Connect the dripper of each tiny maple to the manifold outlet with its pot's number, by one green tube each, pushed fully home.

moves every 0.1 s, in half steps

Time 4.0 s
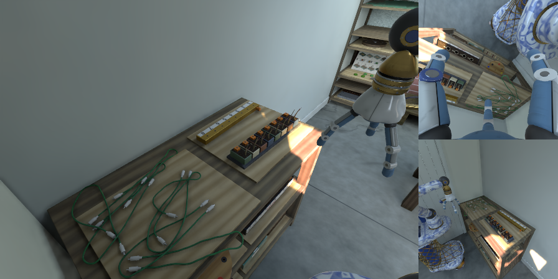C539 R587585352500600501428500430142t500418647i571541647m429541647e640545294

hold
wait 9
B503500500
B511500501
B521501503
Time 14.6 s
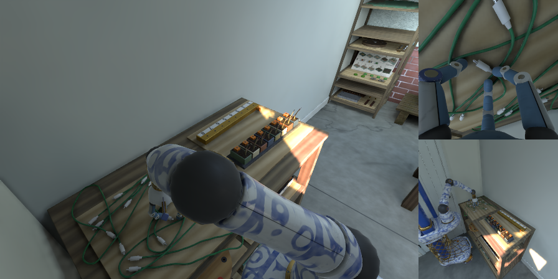C539 R458663361490599503405490528040t500450646i515509647m485509647e499556301

Rt500504501
Rt500504500i493496500m507496500
Rt500505500
R500502500t500505499
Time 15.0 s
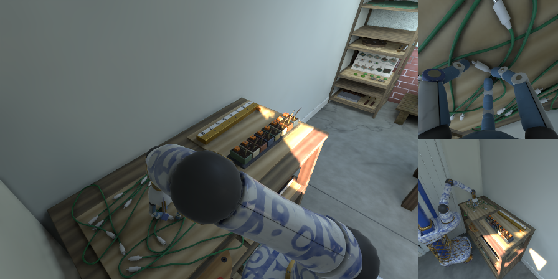C539 R458663361490599503405490528031t500454647i511507647m489506647e499556301

Rt500500499
Rt500498499
Rt500497500
hold
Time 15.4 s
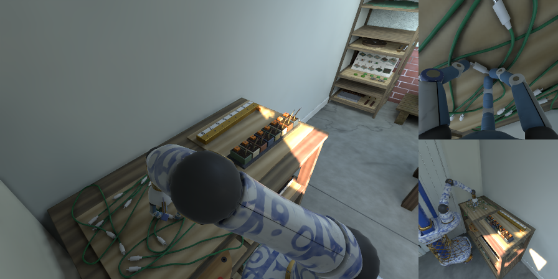C539 R458663361490599503405490528028t500454646i509505647m492505647e499556301

hold
Rt500499501
hold
hold
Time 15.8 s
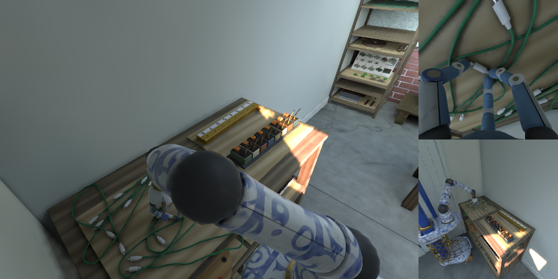C539 R458663361490599503405490528028t500454647i509505647m492505647e499556301

hold
Rt500502500i503501500m497502500
R500498500t500517500i523513499m480512500
R500496500t500520499i527515498
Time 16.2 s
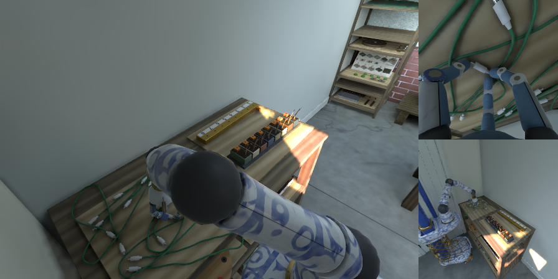C539 R458663361490599502405490528032t500458647i514508647m487508647e499556300

R500494500t500513499i517510499
R500494500t500501500i504503500
R500492500i498499501m498501500
R500490500t500497500
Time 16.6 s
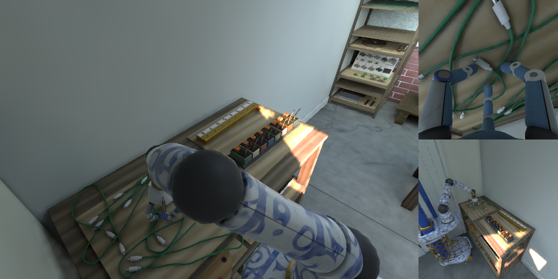C539 R458662361490599503405490528048t500470647i530518646m472516647e499555300

R496484500
R494480501
R494480501
R494484501
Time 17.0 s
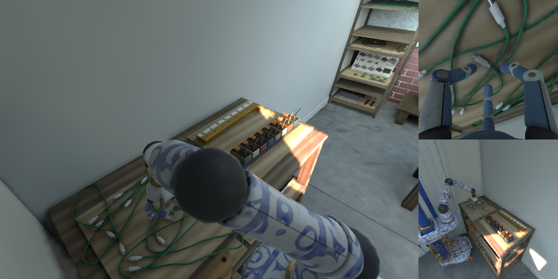C539 R457658361490599503405490528048t500468646i528517647m472516647e500554300

hold
R498498500
hold
hold
Rt500487500i491495500m508495500
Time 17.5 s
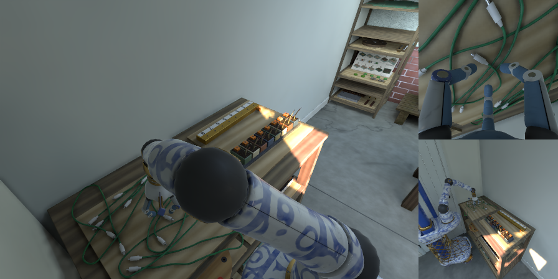C539 R457657361490599503405490528048t500468646i528517647m472516647e500554300

Rt500485500i486492500m513492500
Ri488493500
hold
hold
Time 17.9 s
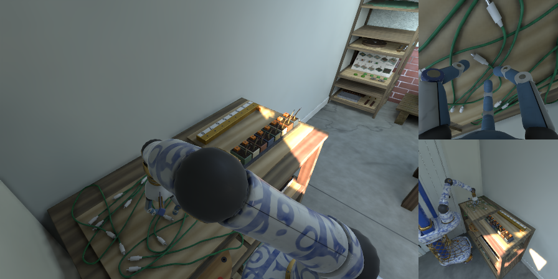C539 R457657361490599503405490528039t500454646i516509647m484509647e500554300

hold
hold
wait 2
R501502490503500508500
R504506480505500514500
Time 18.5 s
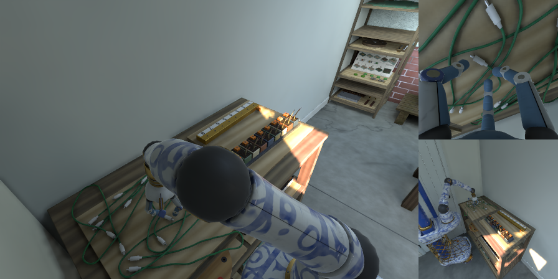C539 R457658360486599504405486528038t500453646i515509647m485508647e501553299

R506506477505500516500
R504508482505500514500
R503512488503500510500
R501514494
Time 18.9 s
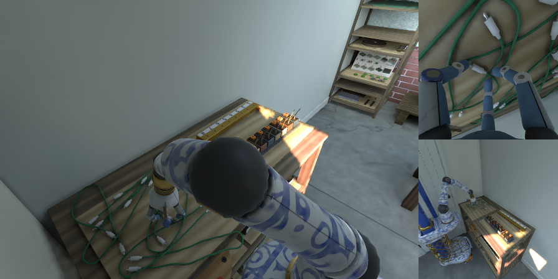C539 R457660357478597507407477528038t500453646i515509647m485508647e506549298

R504512496
R505506492
R507504485
R509502483
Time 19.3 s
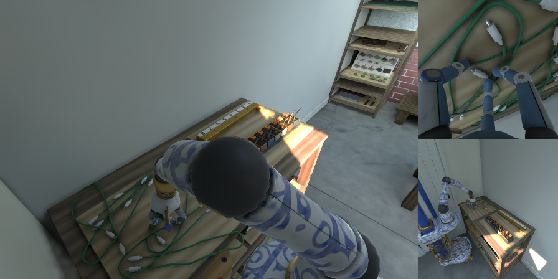C539 R458661355478597507407477528038t500453646i515509647m485508647e506548298

R509500485
R505498490
R501492494e501500488
R500486500e503500488
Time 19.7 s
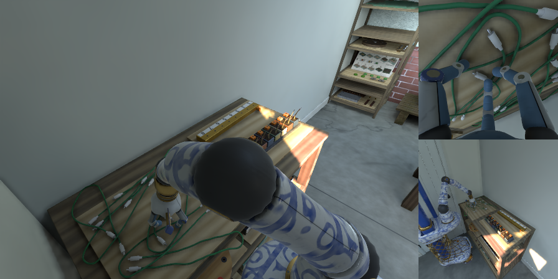C539 R459660353478597507407477528038t500453646i515509647m485508647e508547296

R499478506500500496500e503498494
R495472514498500494500e498502500
R488482529497500490500
R485498541495500484500
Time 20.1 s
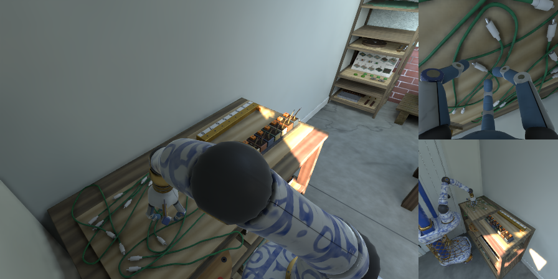C539 R458656356482598506406481528038t500453646i515509647m485508647e506548296

R489506537495500486500
R494504523497500492500
R497500510500500496500
R498500504
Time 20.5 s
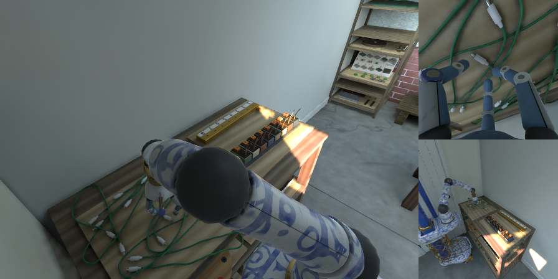C539 R457657361490599503405489528038t500453646i515509647m485508647e501554299

hold
R500500502
hold
R500500500
